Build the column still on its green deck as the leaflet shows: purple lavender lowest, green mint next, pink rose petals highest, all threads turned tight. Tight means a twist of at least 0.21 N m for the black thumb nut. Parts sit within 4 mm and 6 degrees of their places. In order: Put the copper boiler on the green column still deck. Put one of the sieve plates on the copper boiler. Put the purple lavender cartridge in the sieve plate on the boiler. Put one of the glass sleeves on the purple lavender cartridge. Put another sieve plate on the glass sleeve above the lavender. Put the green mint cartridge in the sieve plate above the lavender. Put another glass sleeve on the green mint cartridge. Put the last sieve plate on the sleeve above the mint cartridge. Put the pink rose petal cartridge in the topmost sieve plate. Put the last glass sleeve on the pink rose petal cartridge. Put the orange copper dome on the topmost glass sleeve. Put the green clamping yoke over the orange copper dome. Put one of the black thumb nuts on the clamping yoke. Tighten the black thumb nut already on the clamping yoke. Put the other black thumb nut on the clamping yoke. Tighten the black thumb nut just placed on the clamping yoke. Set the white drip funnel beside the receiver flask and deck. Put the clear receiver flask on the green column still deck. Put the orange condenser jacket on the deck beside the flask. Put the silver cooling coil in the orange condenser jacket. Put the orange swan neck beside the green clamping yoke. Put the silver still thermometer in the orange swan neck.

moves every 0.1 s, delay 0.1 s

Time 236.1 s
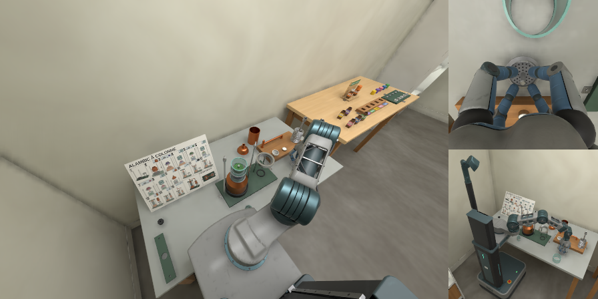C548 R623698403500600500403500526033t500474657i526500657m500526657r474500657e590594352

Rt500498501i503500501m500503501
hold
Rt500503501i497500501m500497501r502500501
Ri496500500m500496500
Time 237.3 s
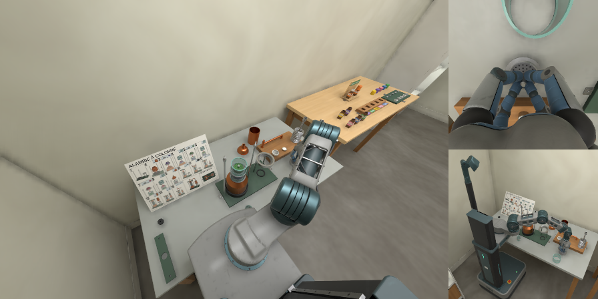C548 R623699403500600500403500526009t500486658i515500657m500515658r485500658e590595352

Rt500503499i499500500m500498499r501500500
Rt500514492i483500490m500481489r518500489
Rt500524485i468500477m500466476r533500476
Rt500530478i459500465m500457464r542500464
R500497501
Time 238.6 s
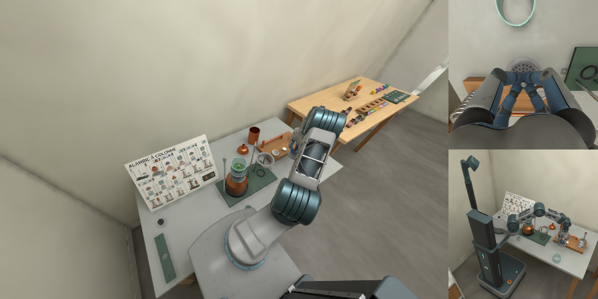C548 R610673403501600501403501526005t500489657i512500657m500513657r488500657e579573345

R457470498e478478487
R455471497
R455472496
R454473497
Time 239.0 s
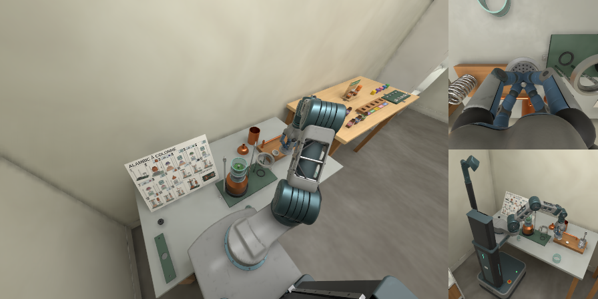C548 R594662402501600501403501526005t500489657i512500657m500513657r488500657e571566340

R454474496
R454474494
R455474492
R455474492
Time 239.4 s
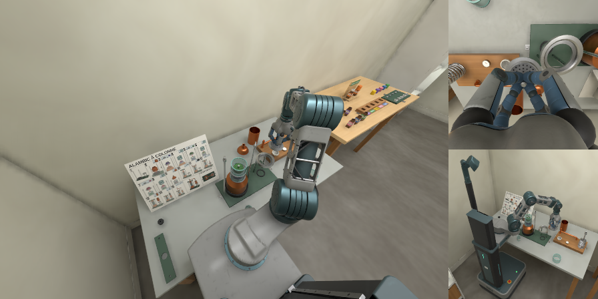C548 R572649400501600501403501526005t500489657i512500657m500513657r488500657e559557332

R456474491t500528480m500458464
R455474490
R455474488
R456474487
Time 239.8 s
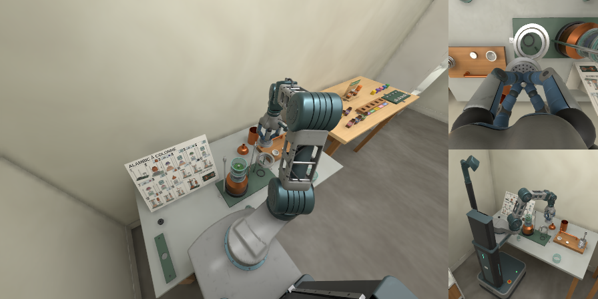C548 R555640396501600501403500526005t500489657i512500657m500513657r488500657e553553327

R457475485e492495484
R457477482
R458478478
R458481475
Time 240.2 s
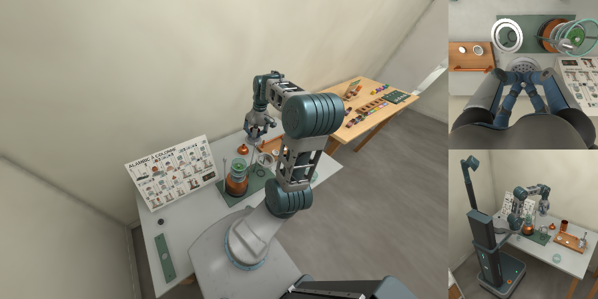C548 R537629389501600501403500526005t500489657i512500657m500513657r488500657e549550319

R463487469
R469494463
R479505458
R488515456
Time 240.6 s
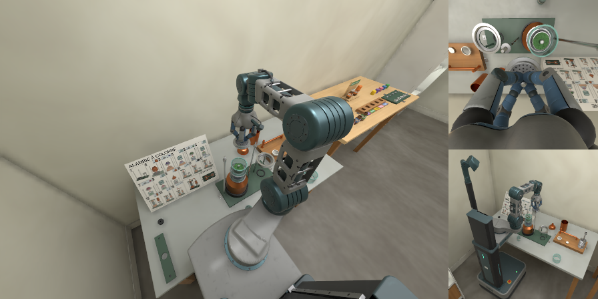C548 R521623376501600501403500526005t500489657i512500657m500513657r488500657e548548310

R497521462
R502522471
R503520483
R502516492
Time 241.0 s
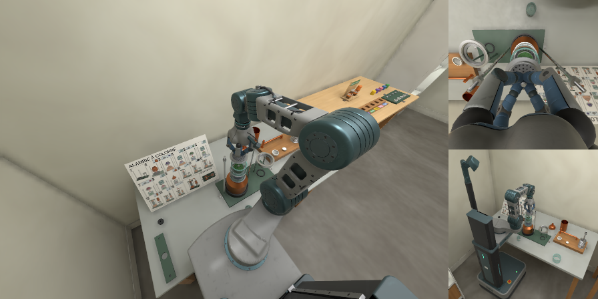C548 R518631360501600501403500526005t500489657i512500657m500513657r488500657e554549300

R501509497
hold
Rt500526482i460501466r540501465
hold
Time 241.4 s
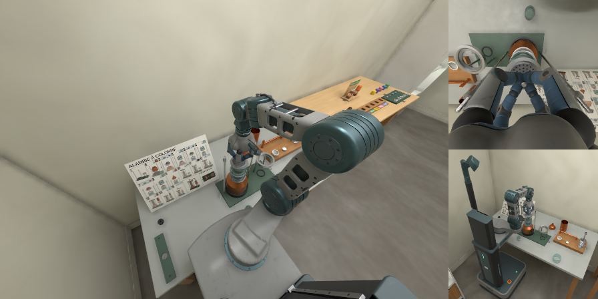C548 R519636358500600500403500526005t500490656i512500656m500514658r488500657e554549299

hold
R501502500
R502504500t500525483i460501466m500456463r540501465
R502504500i460501466r540501465
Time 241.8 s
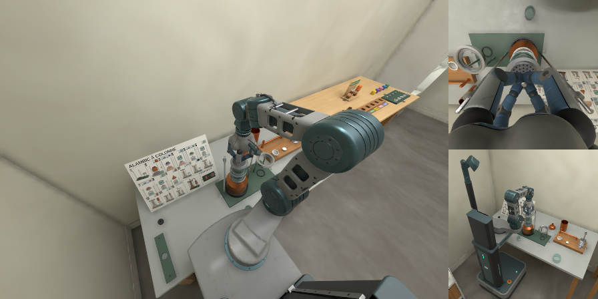C548 R519636358500600500403500526005t500490656i512500657m500514658r488500657e554549299

R501504500i460501465m500456462r540501465
R500504500i460501465r540501464
R500504500i460502465r540502465
R500504500i460502466r540502465
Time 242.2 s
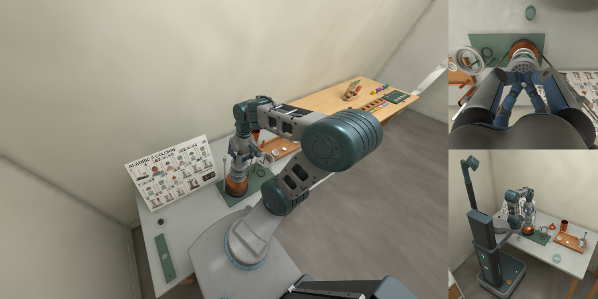C548 R520639358500600500403500526005t500490656i512500656m500514658r488500657e554549299

R500505500i460502466r540502465
Ri460502466r540502465
R500500500i460502466r540502465
Rt500525484i460502466r540502465
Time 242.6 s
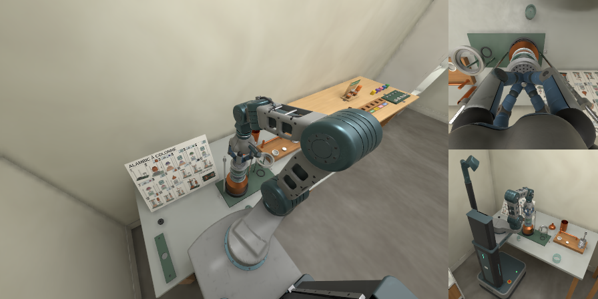C548 R520639358500600500403500526005t500490656i512500656m500514658r488500657e554549300

Ri460502466r540502465
Ri460502466r540502465
Ri460502465m500456461r540502464
Ri460502465r540502464
Rt500521486i465502471m500461468r536502471
R499501500500499500500t500509495i484501490m500481489r517501490
Rt500499500i501500500m500501500r499500500
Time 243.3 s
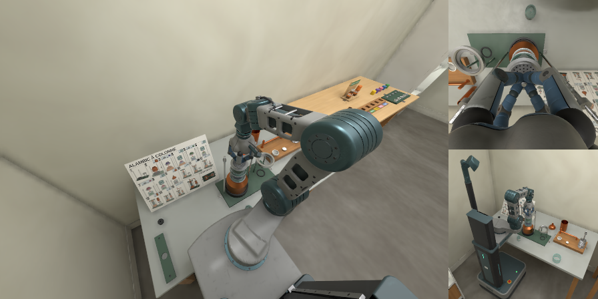C548 R520639358500600500403500526005t500490656i512500656m500514658r488500657e554549300

Rt500497500i503500500m500503500r497500500
Rt500496500i504500500m500504500r496500500
Rt500487500i511500500m500510499r489500500
Rt500487500i511500500r488500500
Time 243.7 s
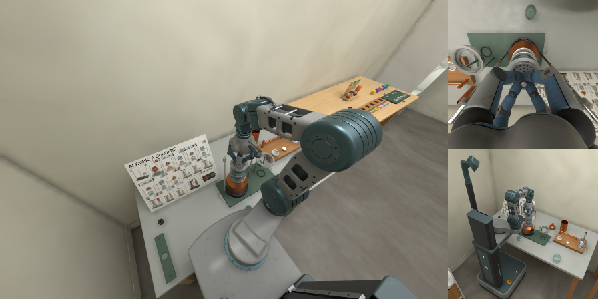C548 R519639358500600500403500525011t500487657i515500657m500517658r485500657e554549300

Rt500492500i507500500m500506499r493500500
Rt500498501m500501500
hold
hold
hold
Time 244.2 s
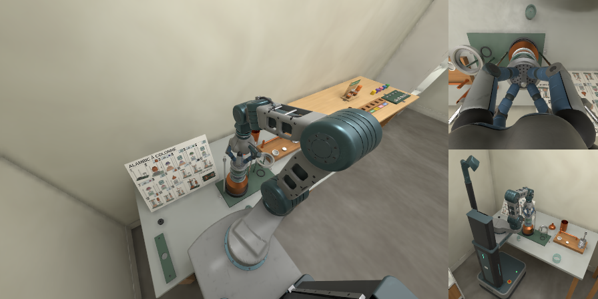C548 R519639358500600500403500525030t500476658i525500658m500524657r475500657e554549300

Ri500500501
hold
hold
R501500499
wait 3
R500487500t500496500i503500500m500503500r497500501
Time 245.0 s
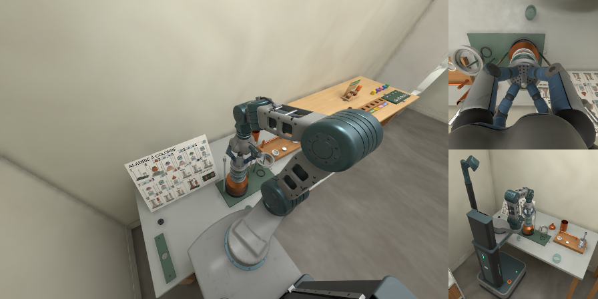C548 R520639358500600500403500525030t500476658i525500658m500524657r475500657e554549299

R500474500t500485500i515500500m500515500r485500501
R499463500t500474500i527500500m500527500r473500500
R497458502m500523500r477500500
R494461508
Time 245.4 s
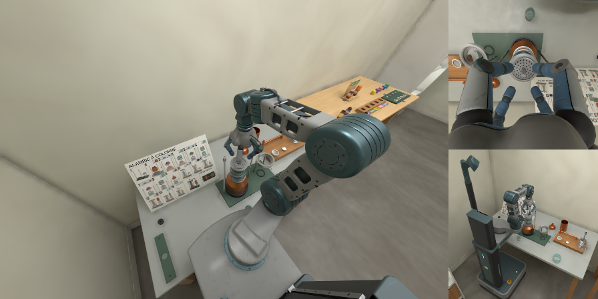C548 R519627358500600501403499525067t500456658i542500658m500542658r458500658e555549297

R489469514
R485483519
R484496521
R487507517
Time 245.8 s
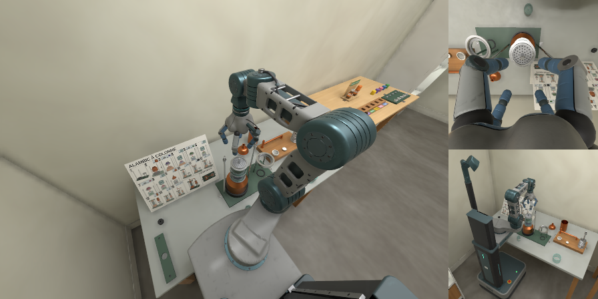C548 R515616364500600500403500525083t500449658i552500658m500551658r449500658e552549301

R491513511
R496510505
hold
hold
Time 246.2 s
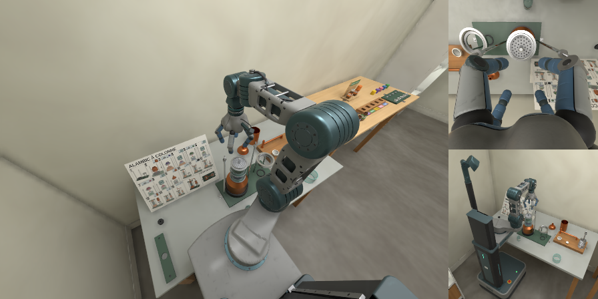C548 R511620368500600500403500525083t500449658i552500658m500551658r449500658e548548306

hold
R499500501500501500500
R496499504500503500500
R489499509500505500500
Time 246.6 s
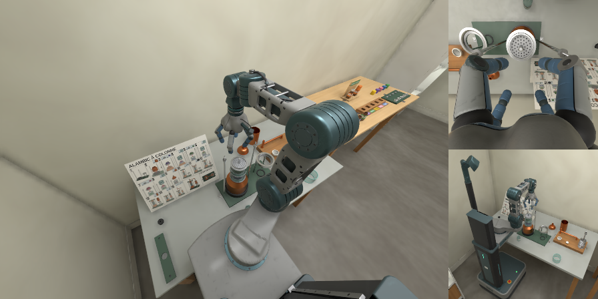C548 R511620369500600500404500527083t500449658i552500658m500551658r449500658e547548307

R480499515500509500500
R472499521500513500500
R463499526500517500500
R455499529500520500500
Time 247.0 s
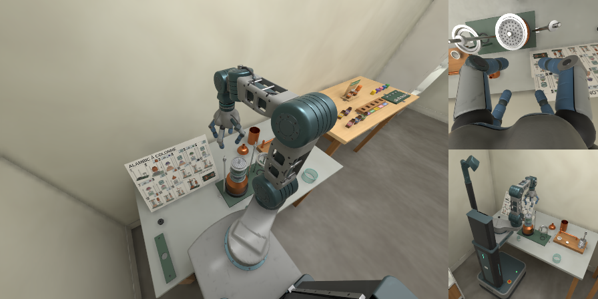C548 R501619376500600500409500541083t500449658i552500658m500551658r449500658e542548314

R447501530501523500500e455504534
R440503530501525500500e449505534
R433505528501527500500e444508534
R429507525501529500500e441511532
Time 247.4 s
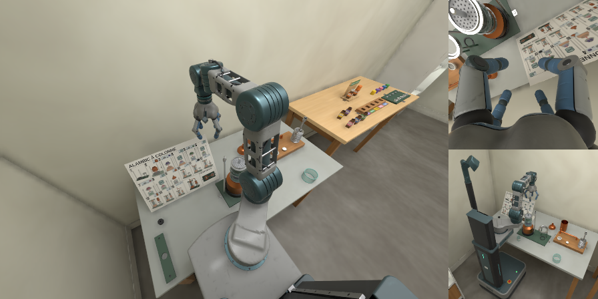C548 R474620390500600499432501574083t500449658i552500658m500551658r449500658e517551333

R426510520501530500500e439513527
R425512515501530501500e438515522
R427514510501529501500e439517516
R431516504501528500500e441518510
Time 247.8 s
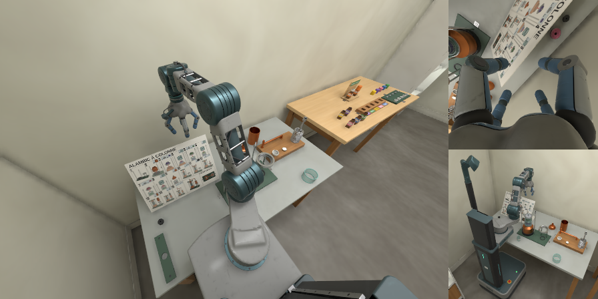C548 R447624397500600499466501594083t500449658i552500658m500551658r449500658e497556342

R435516499501526500500e446518505
R441516495502524501500e452518501
R449516493502521501500e458517497
R458514491501518501500e464514496
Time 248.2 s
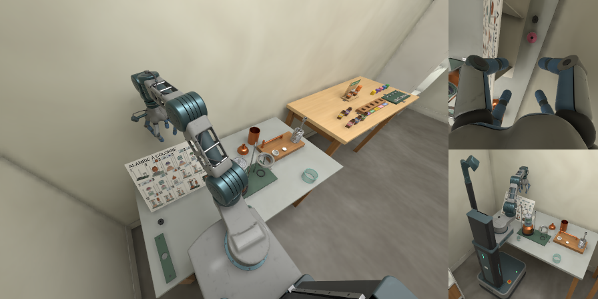C548 R420631396500600499503501600083t500449658i552500658m500551658r449500658e473565346

R466511491501515501500
R475509493501511500500
R485506496500507500500
R493503498
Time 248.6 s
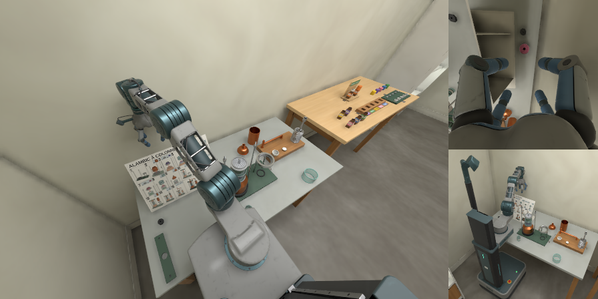C548 R406636393501600499524500597083t500449658i552500658m500551658r449500658e459572344

R498500499501501501500
hold
hold
hold
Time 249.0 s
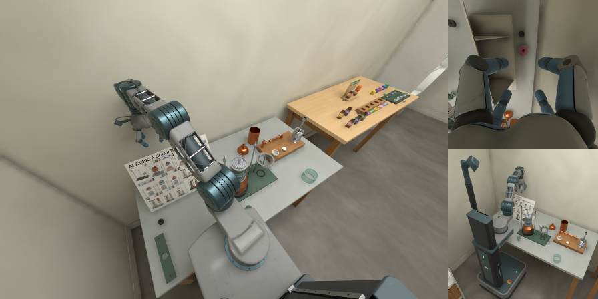C548 R405636393500600500525500597083t500449658i552500658m500551658r449500658e459571344

R500513500
R498528500
R496540500
R497546500
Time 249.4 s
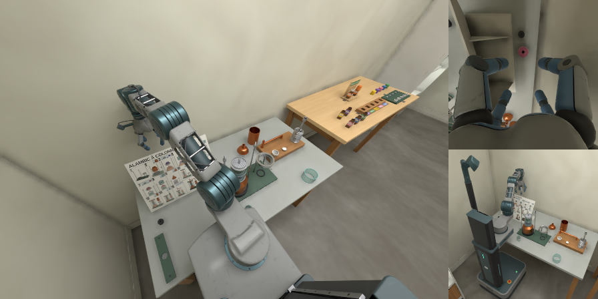C548 R405644393500600500525500597083t500449658i552500658m500551658r449500658e458572344

R498548499
R498549499
R498549500
R499548500
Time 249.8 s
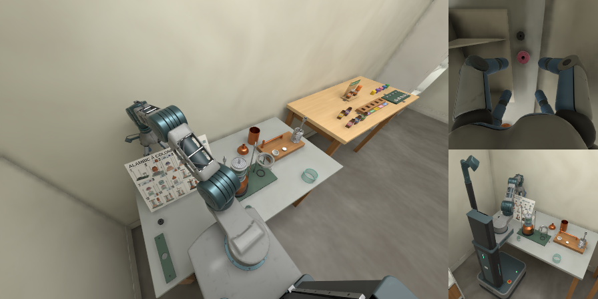C548 R404665392500600500525500597083t500449658i552500658m500551658r449500658e456577346

R500547500
R500544500
R500537500
R500526500
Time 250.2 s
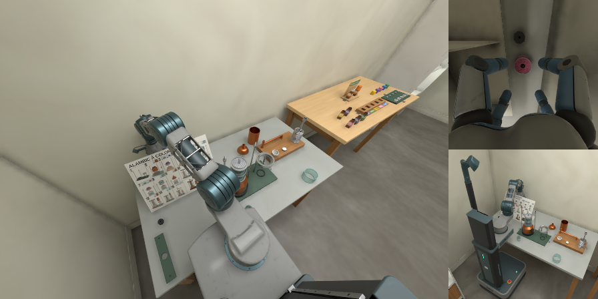C548 R404685392500600500525500597083t500449658i552500658m500551658r449500658e452585350

R500513500
R500504500
hold
hold
R501513500t500505500i494500500m500495500r505500500
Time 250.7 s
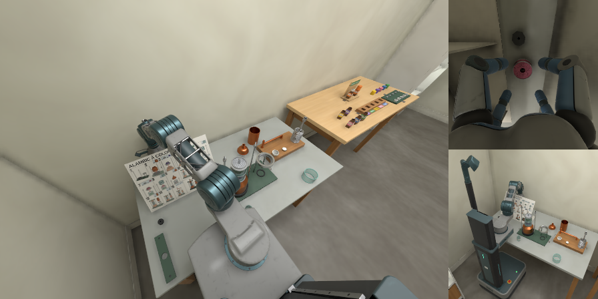C548 R404690392500600500525500597083t500449658i552500658m500551658r449500658e450589351

R501527499
R501531499m500495500r505500500
R500524500t500507499i490500498m500490498r510500498
R501514500t500501500i499500500m500498500r502500500
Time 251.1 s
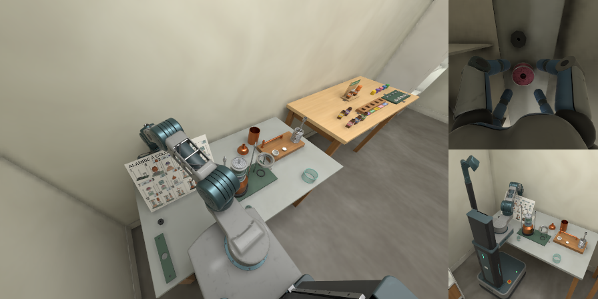C548 R404699392500600500525500597075t500453658i547500658m500547658r453500658e449594352

hold
Ri503500500
Rm500502500r498500500
Rt500506500i493500500m500494500r506500500
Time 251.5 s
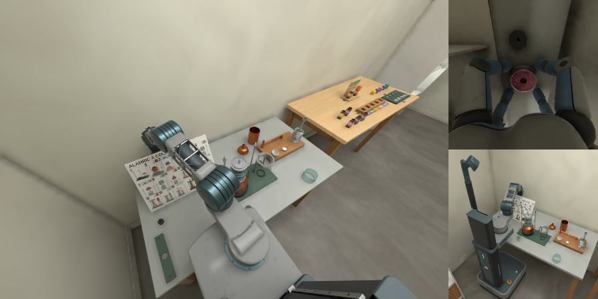C548 R404703392500600500525500597071t500455658i545500658m500545658r455500658e448596352

Rt500513500i488500500m500488500r512500500
Rt500513500i488500500m500488500r512500500
Rt500504499i495500499m500495499r506500499
Rt500513495i479500493m500480493r521500493
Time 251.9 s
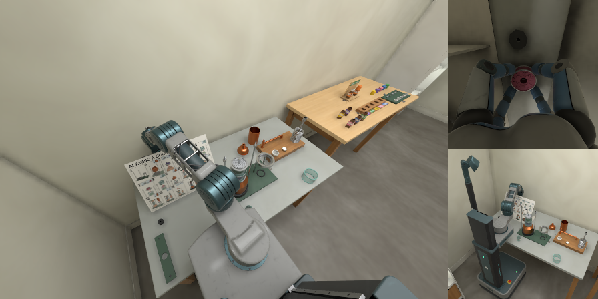C548 R404703392500600500525500597049t500467658i535500657m500535658r466500658e448596352

Rt500521491i469500485m500468485r531500485
R500498500t500524489i465500481m500465481r535500481
R500486501499500500500i466500482m500466482
R502473501t500521490i467500483m500467483r532500483
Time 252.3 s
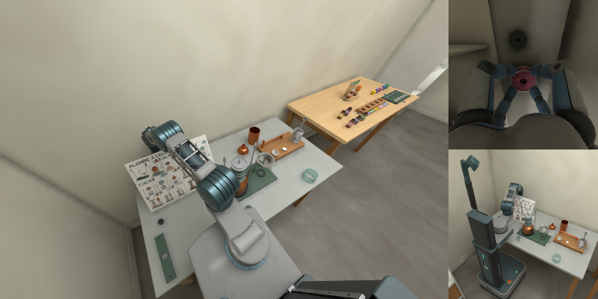C548 R404702392500600500525500597043t500469656i531500656m500531656r469500656e448596352

R506460504t500520491i468500484m500468484
R510453506r531500484
R514451510
R518452512
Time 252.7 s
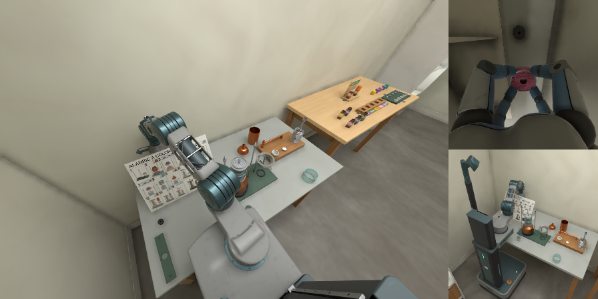C548 R407684394499600500525500597043t500469656i531500656m500531656r469500656e453586351

R522454513
R525455512
R527456512i469500484m500469484
R529457513
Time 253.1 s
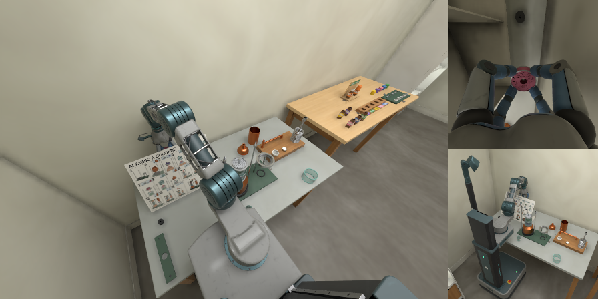C548 R417665399499600500525500597043t500469656i531500656m500531656r469500656e462575350

R532460512500499499500t500519492i469500485
R534461510500497499500
R536462508499490500500
R539464507499483500500
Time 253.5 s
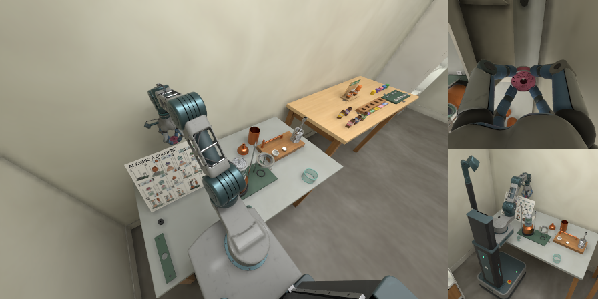C548 R432645405499600500518500598043t500469656i531500656m500531656r469500656e476565348

R541467505500479499500
R542470501500479499500
R544473496499479499500
R546475493499479500500
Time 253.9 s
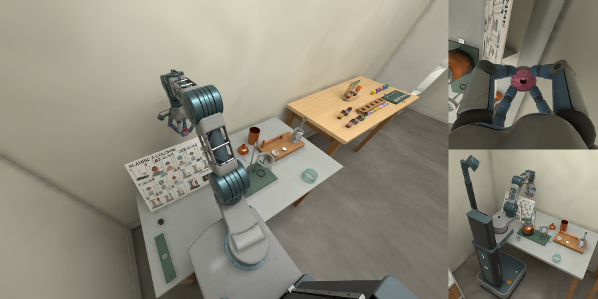C548 R451632405500600500488500599043t500469656i531500656m500531656r469500656e489557344

R547479488500479500500
R547483484500479500500
R546487480499479499500
R546490477499479499500
